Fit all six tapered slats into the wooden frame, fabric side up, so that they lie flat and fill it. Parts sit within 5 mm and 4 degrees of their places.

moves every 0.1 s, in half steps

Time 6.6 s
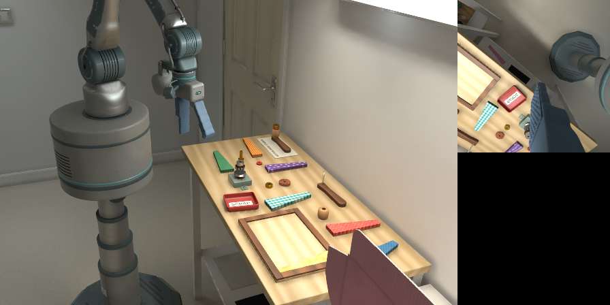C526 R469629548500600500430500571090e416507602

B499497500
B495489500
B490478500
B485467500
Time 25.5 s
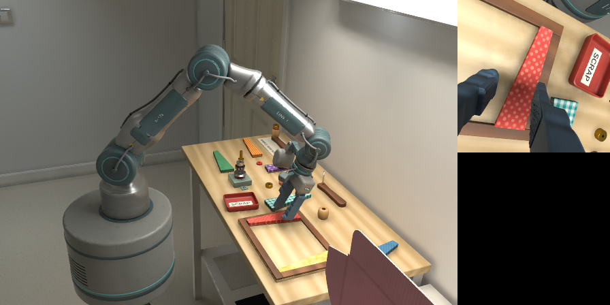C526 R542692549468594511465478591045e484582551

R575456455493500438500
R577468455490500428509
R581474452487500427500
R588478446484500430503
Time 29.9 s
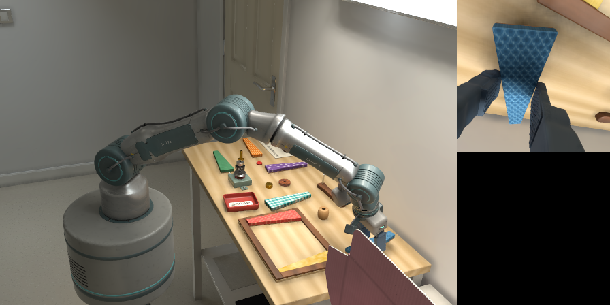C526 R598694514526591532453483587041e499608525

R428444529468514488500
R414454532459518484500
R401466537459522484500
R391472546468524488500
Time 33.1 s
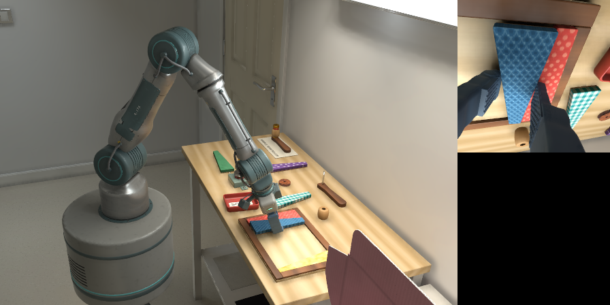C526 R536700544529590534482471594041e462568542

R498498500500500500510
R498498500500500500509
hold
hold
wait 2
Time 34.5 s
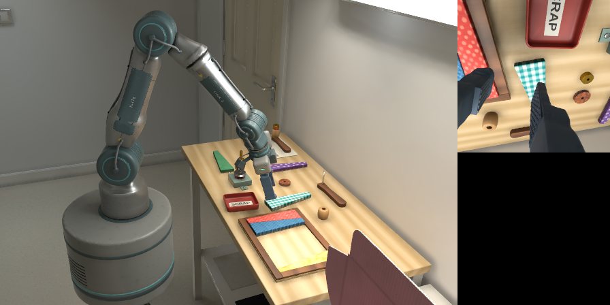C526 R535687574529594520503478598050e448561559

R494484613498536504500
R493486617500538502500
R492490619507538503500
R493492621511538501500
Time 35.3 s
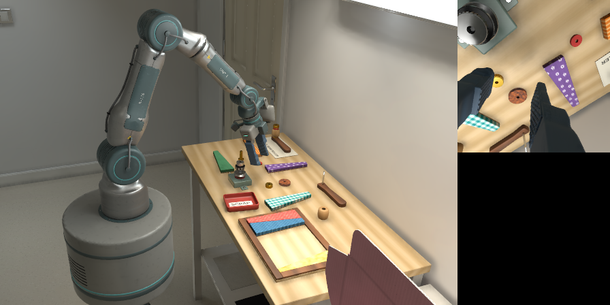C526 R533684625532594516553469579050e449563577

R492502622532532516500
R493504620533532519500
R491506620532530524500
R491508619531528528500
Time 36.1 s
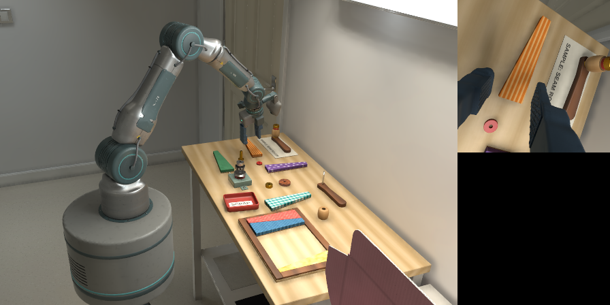C526 R529688673513591540587471540050e463576598

R496530562509506509500
R500526531
R502514510
R500504500502502501500
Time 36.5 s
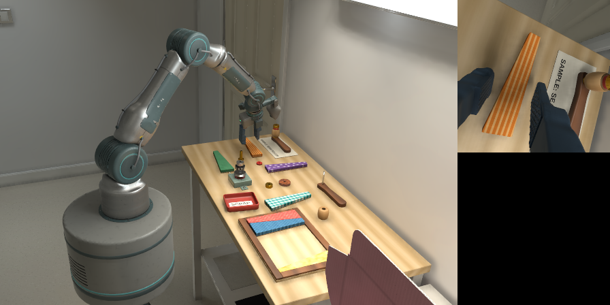C526 R529694684509590543590474535050e466581604

hold
hold
hold
hold
hold
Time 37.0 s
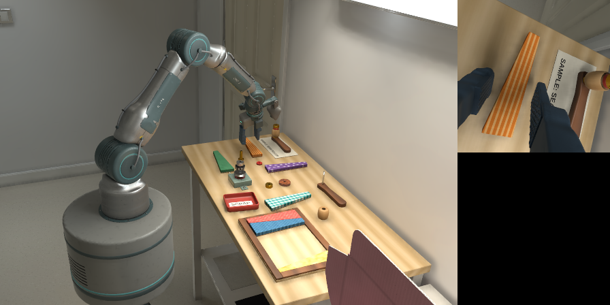C526 R529695684509590544591474534050e466581604

R502498496
hold
R499498497
hold
hold
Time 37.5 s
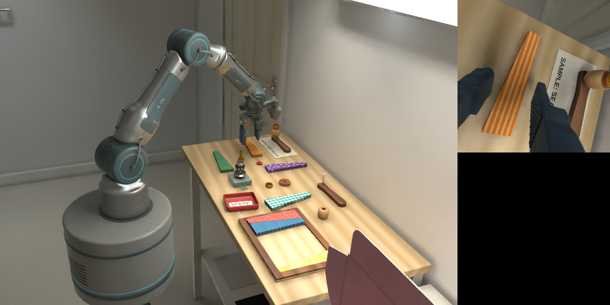C526 R529695684509590544591474534050e466581604

R497510501
R496522503
R496532503
R496530503
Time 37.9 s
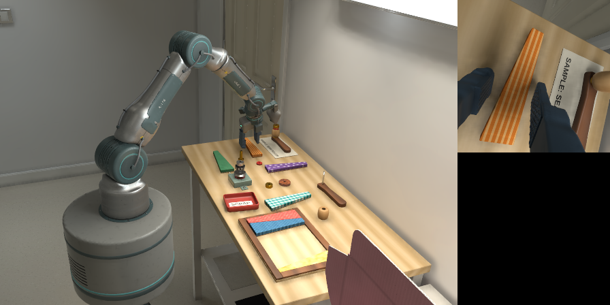C526 R529700685509590543591474534050e468583605

R497524501
R498512499
R499504497
R499500497
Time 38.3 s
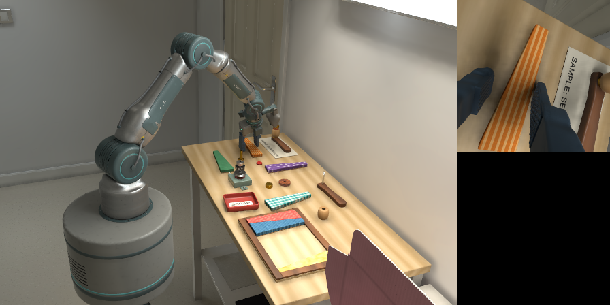C526 R529703685509590544591474534050e469585606

hold
R498498499501500498479
hold
hold
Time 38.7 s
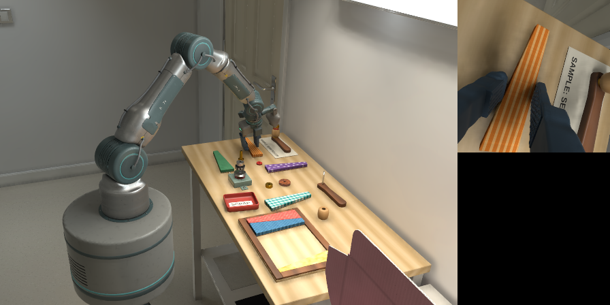C526 R529703685510589544590474534035e469585607

hold
hold
R499496497500500500492
hold
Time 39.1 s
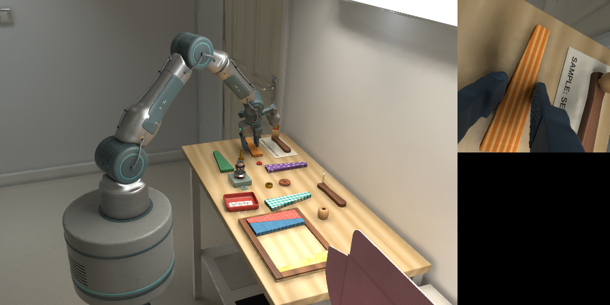C526 R529703685510589544590474534034e469585606

hold
R498498499
hold
R498498499500500500504
R498484495
R499462488
R501440465498498499500
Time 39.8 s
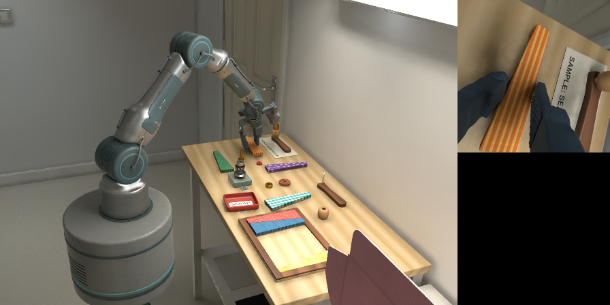C526 R529701684510589544590474534034e468583605

R507424432496494498500
R511424401490486493500
R513436383485480486500
R514452377479474479500
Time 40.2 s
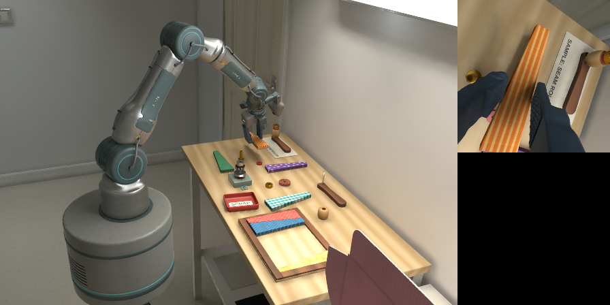C526 R531685666511591540585471543034e461573592

R514464375474468474500
R515472374471466472500
R515476372470466471500
R515480370469464472500
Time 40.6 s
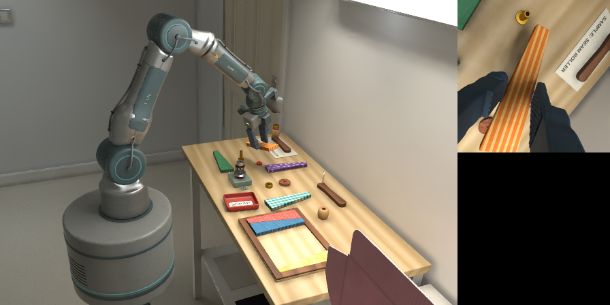C526 R534679639522594526566466567034e453565581

R515484372468462473500
R515488372468460477500
R514490371470460482500
R512494371473458491500
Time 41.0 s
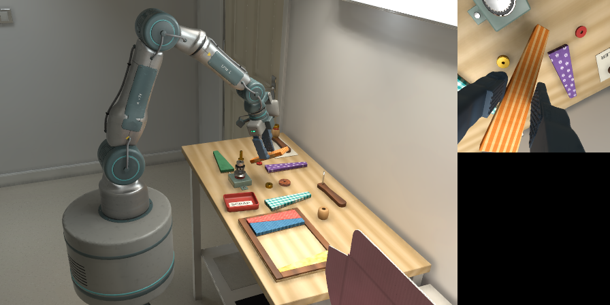C526 R538677613532594514538474589034e447561572

R511498371476456497500
R511502373479456506500
R507504372482454518500
R507506376485454528500
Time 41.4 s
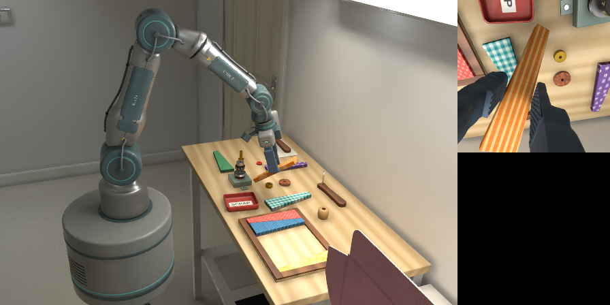C526 R540677586524596510507488599034e448561564

R505510379490454535500
R502514382495456544500
R499518386501458550500
R500522389504460553500
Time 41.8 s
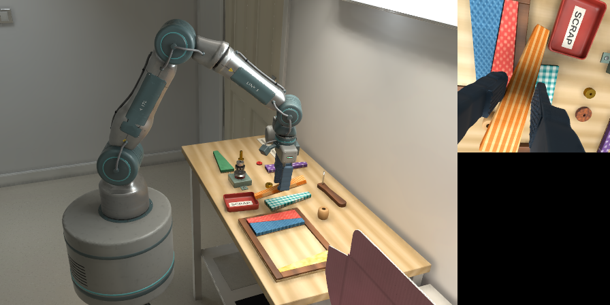C526 R541680564497600509482490598034e465568557

R500528389506462555500
R500538396507470546500
R500550406507480533500
R499550431502490519500
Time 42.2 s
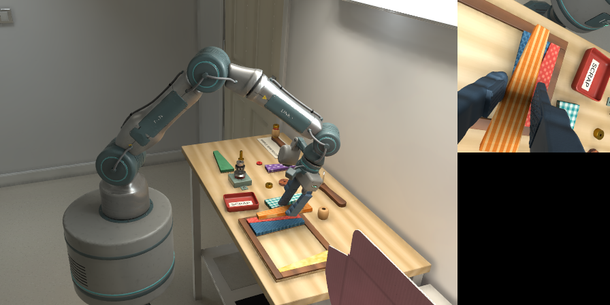C526 R542688540459591510464474590034e486584547

R498542463
R498526487
hold
R498500499
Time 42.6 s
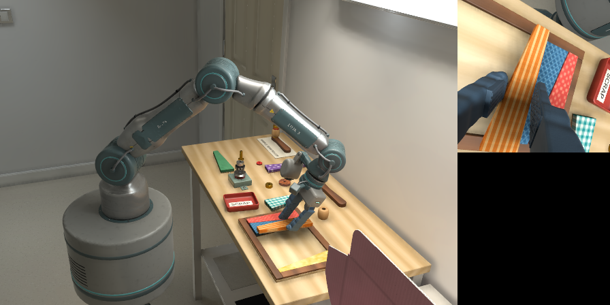C526 R542694535456589509464473589034e490589544

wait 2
R497498501
hold
R495498502
hold
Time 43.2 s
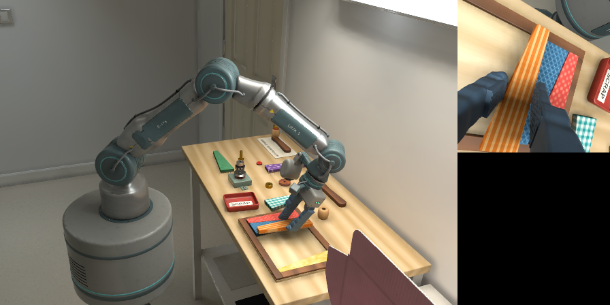C526 R542695535456589509464473589034e490589544

hold
R497496501
hold
R497498501
R499504502502498496500
R500510500506498494500
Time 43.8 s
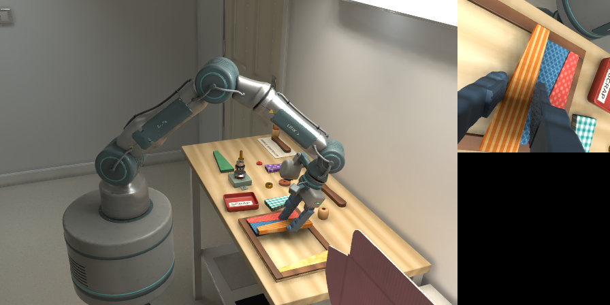C526 R542696535457590509463473589034e490588544

R500514500504500493500
R500516500503500495500
R499514502502500496500
R497508501
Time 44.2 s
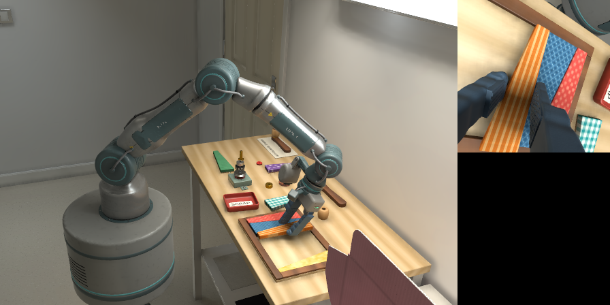C526 R542699535459591511462472588034e490589543

R493502501503500499500
R489498503504500500500
R492498502505500503500
R497500501506500506500
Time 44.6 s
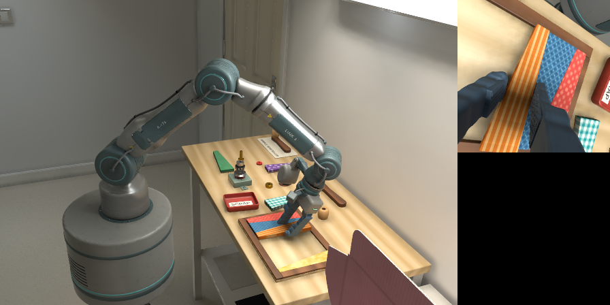C526 R541699535459590514462470587034e490589543

R497502501508498507500
R497500501506498506500
hold
R497498501502500501500
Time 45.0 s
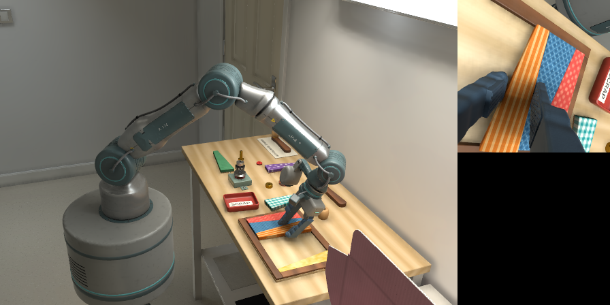C526 R542700535455588517463465586034e492592541

hold
hold
R497498501500500500510
R497498501500500500509
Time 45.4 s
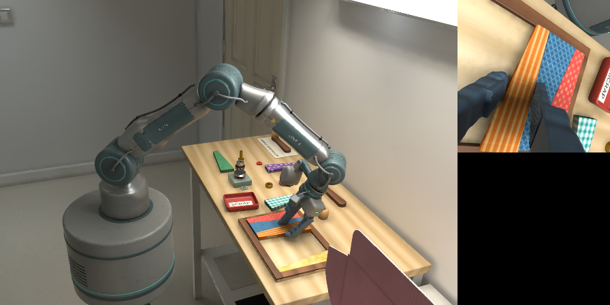C526 R542700535455588517463465586035e493592541

hold
hold
hold
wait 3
R494476506
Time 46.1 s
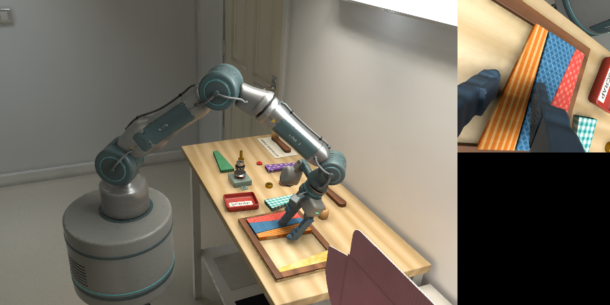C526 R542700535455588517463464586043e493592541

R489452515499498497500
R479432541499496490500
R468426567501494479503
R464436583500486465500
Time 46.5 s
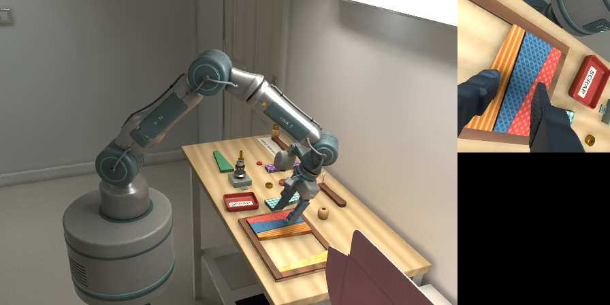C526 R538688543461591516459468585043e482581547

R463452588499480451505
R463464588499476445500
R462470588498474446504
R463476590496470448500
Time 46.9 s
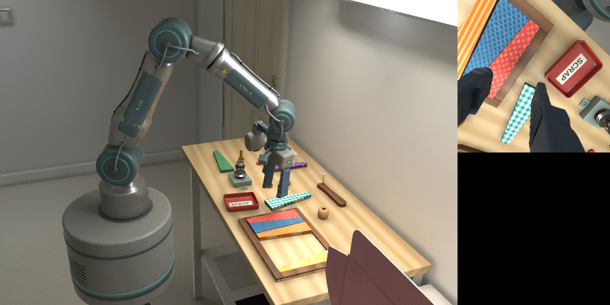C526 R531681562495599511436489576052e455563557

R462480593494468451500
R458482598494464459500
R454484603495462469503
R451490606497460480500
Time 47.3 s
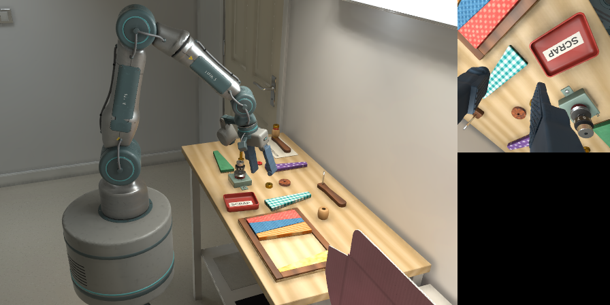C526 R522677583523597508419514557055e434557562

R450494608499460491500
R446498608502458503500
R444502608504456514500
R444506607507456525500
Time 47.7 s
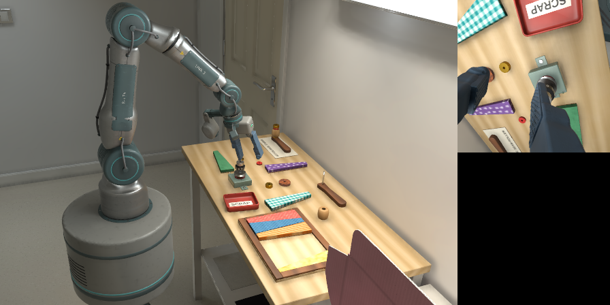C526 R511677606521597515406516530055e430557564

R444510606512456532500
R444514607516458533500
R443518604517460534500
R443526604519462534500
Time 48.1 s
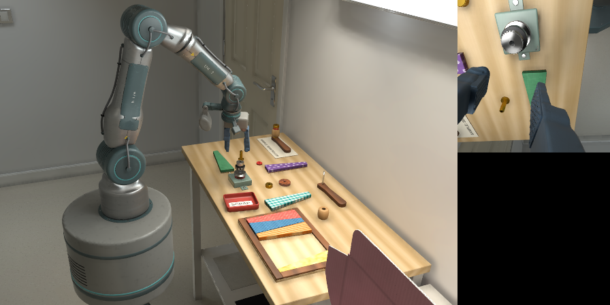C526 R499680628493597525400493501055e440559573

R445534600521466531500
R454546587518476522500
R464552568511486513500
R478546542507494507500
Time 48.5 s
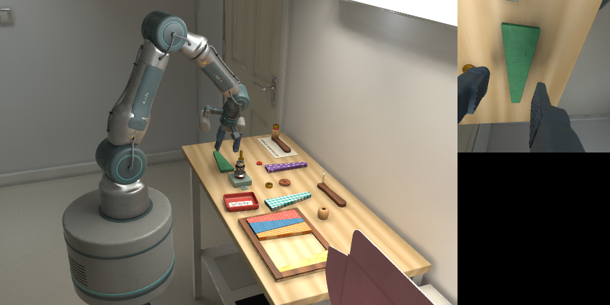C526 R489690646473591531404478481055e452565584

R490534519
R498518504
hold
R500498500500500500500
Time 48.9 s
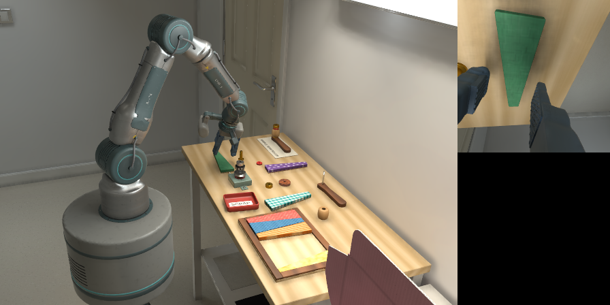C526 R488695648472590532405477480055e455568587

R500498500
hold
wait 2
R500498498
hold
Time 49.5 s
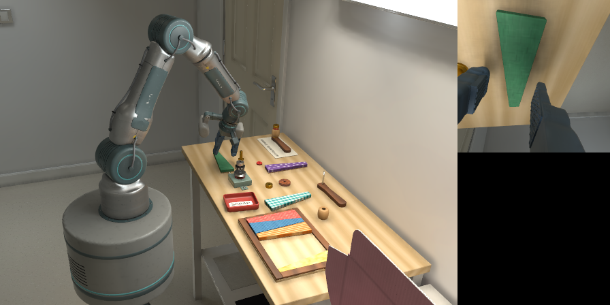C526 R489695648472590532405477480055e455568588

hold
R498498498
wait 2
R498510498
R500522498
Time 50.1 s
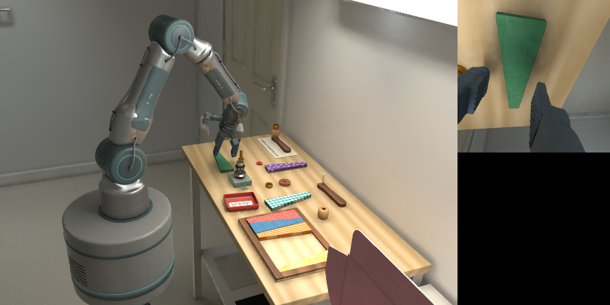C526 R489695648472590532405477480055e455568588

R500532500
R498532500
R498524498
R498512498
